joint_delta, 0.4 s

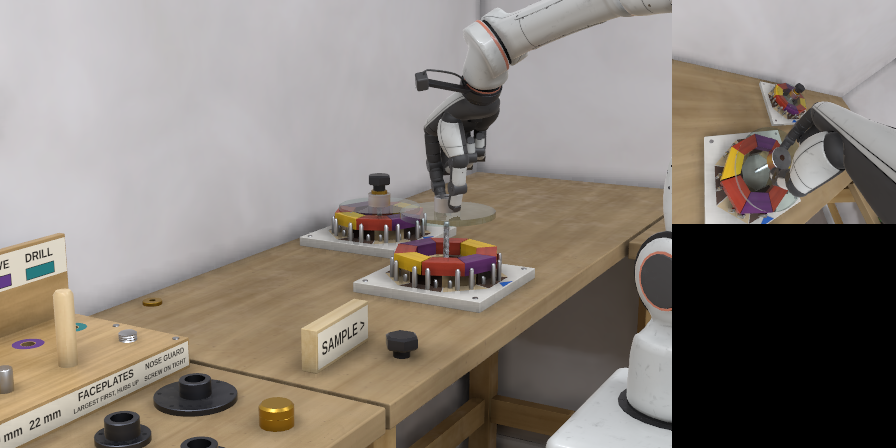R joints 26 -8 116 -27 44 14, 522 -246 155, -1 0 -100, 74 -67 -1, 21, tips 21 38 177, 22 95 178, 9 64 89, -14 61 80, -31 60 72. Torso joints 398. Base. Camera -227 1308 503, 52 -83 -22, -85 -53 -1

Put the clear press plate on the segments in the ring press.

R498505509498484514485t502527493i504473492m500500500r500500500l500500500 B500500500
